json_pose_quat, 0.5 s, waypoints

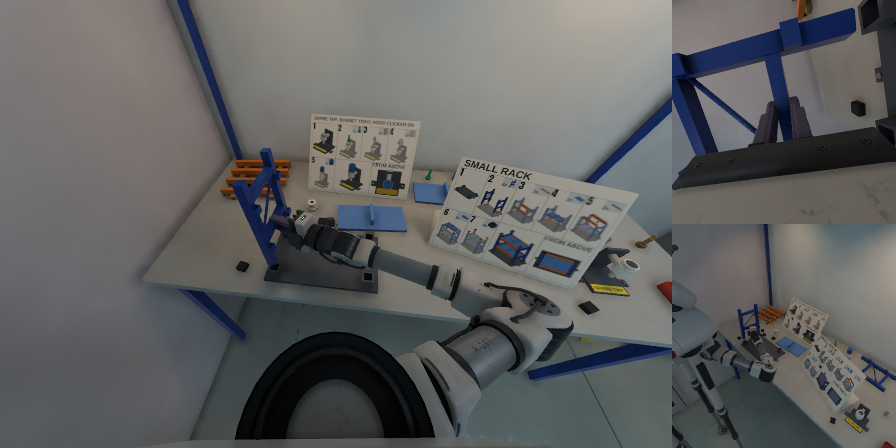R 675 168 165, 47 88 -10, -9 -6 -99, 18. Base. Head 0 49. Camera 249 0 639, 66 -1 -75, -1 -100 0
{"arm": {"position": [0.675, 0.168, 0.165], "rotation": [0.656, -0.714, 0.197, -0.147], "gripper": 0.018}, "base": [0.000, 0.000, 0.000], "head": [-0.008, 0.847]}

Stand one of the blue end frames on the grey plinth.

{"arm": {"position": [0.675, 0.166, 0.145], "rotation": [0.690, -0.684, 0.168, -0.165], "gripper": 0.000}}
